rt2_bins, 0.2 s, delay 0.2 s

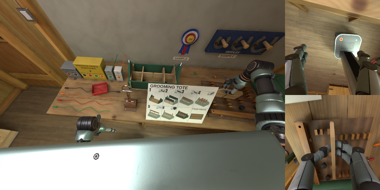R 460 -635 142, 3 -1 -100, 98 -19 3, 3, tips 0 -9 145, 12 11 146, -12 10 147. L 251 254 29, 0 0 -100, 0 -100 0, 126, tips 0 75 145, 12 -74 147, -12 -74 147. Base. Camera 119 -6 742, 50 -3 -87, -6 -100 0

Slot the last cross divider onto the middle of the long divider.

0 152 139 152 130 128 143 255 128 128 128 128 128 128 128 128 128 128 128 128 128 128 128 0 128 128 128 128 128 128 128 128 128 128 128 128
